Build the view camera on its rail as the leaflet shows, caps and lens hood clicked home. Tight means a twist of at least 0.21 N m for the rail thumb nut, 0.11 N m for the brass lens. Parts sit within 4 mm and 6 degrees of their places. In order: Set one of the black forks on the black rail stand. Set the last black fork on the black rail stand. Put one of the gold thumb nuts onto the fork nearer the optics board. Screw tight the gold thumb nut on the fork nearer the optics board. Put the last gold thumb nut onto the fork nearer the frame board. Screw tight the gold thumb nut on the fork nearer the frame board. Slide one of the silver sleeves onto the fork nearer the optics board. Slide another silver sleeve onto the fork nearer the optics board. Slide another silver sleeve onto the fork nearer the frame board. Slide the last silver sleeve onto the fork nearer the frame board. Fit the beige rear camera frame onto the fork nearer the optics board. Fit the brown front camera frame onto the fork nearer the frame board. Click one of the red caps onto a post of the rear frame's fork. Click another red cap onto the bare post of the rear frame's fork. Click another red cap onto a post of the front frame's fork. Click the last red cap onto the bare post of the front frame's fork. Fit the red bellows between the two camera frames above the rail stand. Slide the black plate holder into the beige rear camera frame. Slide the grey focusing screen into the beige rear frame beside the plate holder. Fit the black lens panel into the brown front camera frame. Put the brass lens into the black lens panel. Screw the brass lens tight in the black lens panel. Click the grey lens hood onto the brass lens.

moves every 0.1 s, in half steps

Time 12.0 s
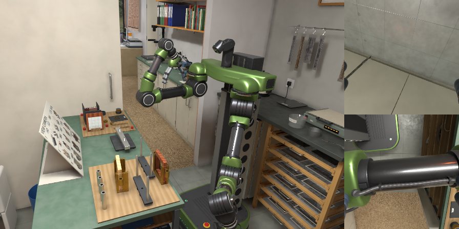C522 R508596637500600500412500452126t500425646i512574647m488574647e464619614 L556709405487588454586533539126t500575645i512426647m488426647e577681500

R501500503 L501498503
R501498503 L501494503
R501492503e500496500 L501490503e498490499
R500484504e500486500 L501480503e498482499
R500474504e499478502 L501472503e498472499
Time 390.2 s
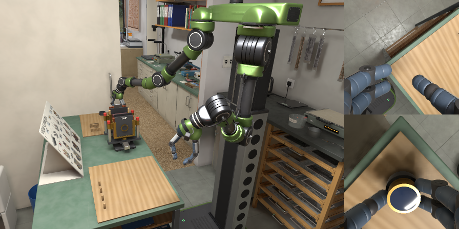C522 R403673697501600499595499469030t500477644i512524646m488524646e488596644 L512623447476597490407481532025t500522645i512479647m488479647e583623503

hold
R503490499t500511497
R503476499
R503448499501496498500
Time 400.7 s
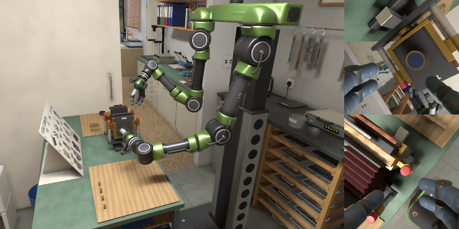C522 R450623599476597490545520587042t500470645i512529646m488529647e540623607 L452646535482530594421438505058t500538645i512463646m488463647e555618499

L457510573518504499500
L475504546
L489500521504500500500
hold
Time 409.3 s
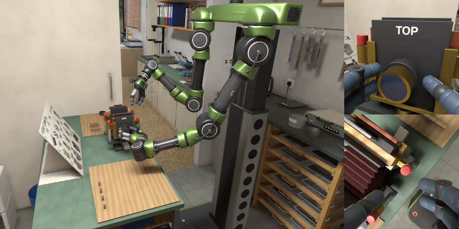C522 R450623599476597491545520587042t500470645i512529646m488529647e541623607 L442649556433499574574494567051t500535646i512467646m488467647e546615504

L501490498553504375500
L499490497554504377500
L499492497555504375500
L497494497555504375500
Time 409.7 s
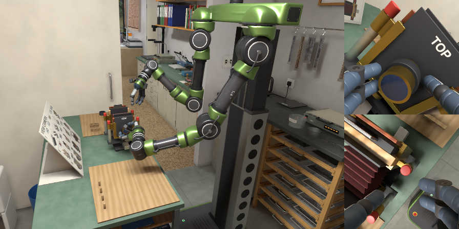C522 R450623599476597491545520587042t500470645i512529646m488529647e541623607 L442648556443522579545428553051t500535646i512467646m488467647e546615504

L497494497555504375500
L495496496555504375500
L495496496554504377500
L495498496551504378500
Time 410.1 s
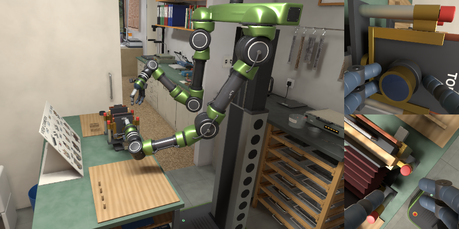C522 R450623599476597491545520587042t500470645i512529646m488529647e541623607 L441648556465529589481405524051t500535646i512467646m488467647e543614504

L495500496545502393500
L497500497536500417500
L499498497524500447500t500494500i500508500m500505500
L503498499511500472500i500510500
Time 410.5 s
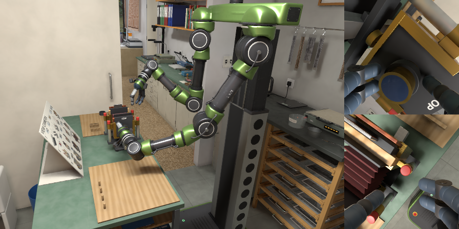C522 R450623599476597491545520587042t500470645i512529646m488529647e541623607 L441648556481522596435425504049t500534646i512468646m488467647e542613504

L503498499i500505500m500505500
Lt500494500i500505500m500505500
Lt500499500i500499500m500505500
Lt500497499i500501500m500501500
Lt500493498i500505499m500503499
Lt500489497i500508498m500506498
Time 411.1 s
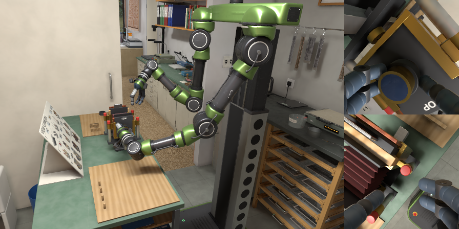C522 R450623599476597491545520587042t500470645i512529646m488529647e541623607 L441648555482522596431428503038t500529646i512474647m488473647e542613504

L504498502496500509500i500508498
L504498500489500526500t500490497i500508498m500506498
L508496501478498554500
L510496502464498585500m500506499
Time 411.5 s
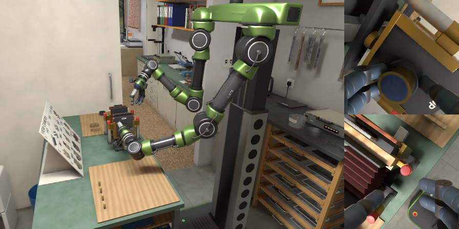C522 R450623599476597491545520587042t500470645i512529646m488529647e541623607 L441648556476525594446416509037t500528645i512474646m488474646e542613504

L512496503454498609500t500490498i500508498m500507499
L512498503449498622500t500488497i500509498
L514500503447498625500t500487497i500510498m500508498
L512502503446498627500t500486496i500510497
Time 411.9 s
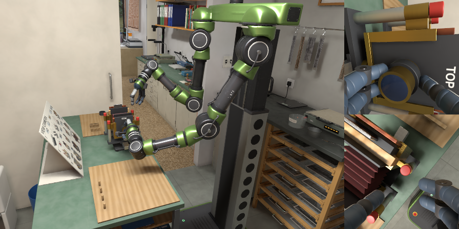C522 R450623599476597491545520587042t500470645i512529646m488529647e541623607 L442648556455529584510408537036t500528645i512475646m488474646e545615504

L511504505446498627500
L511506505446498627500
L511508505446498629500
L510508502446498629500
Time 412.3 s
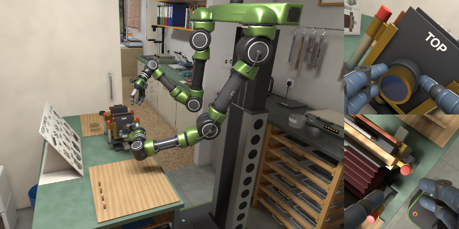C522 R450623599476597491545520587042t500470645i512529646m488529647e541623607 L442649556436512576564454561036t500528645i512475646m488474646e546615504

L508510501444498628500
L504510500445498626500
L503510499445498626500
L501510498445498626500
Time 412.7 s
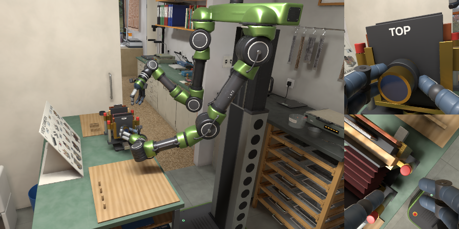C522 R450623599476597491545520587042t500470645i512529646m488529647e541623607 L442649557434490574572520567036t500528645i512475646m488474646e545615504

L499510497445496626500
L497508497444496628500t500487497m500509498
L497506497444496628500
L495504496444496628500
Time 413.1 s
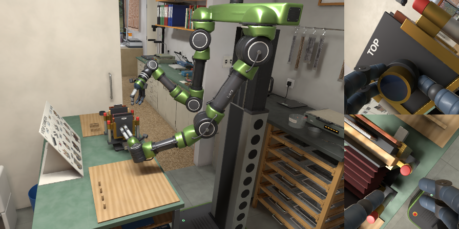C522 R450623599476597491545520587042t500470645i512529646m488529647e541623607 L442650556451468581522585547036t500527645i512474646m488474646e542613504

L493502495445496626500
L493500495445496626500
L493498495445494626500
L495496496445494626500
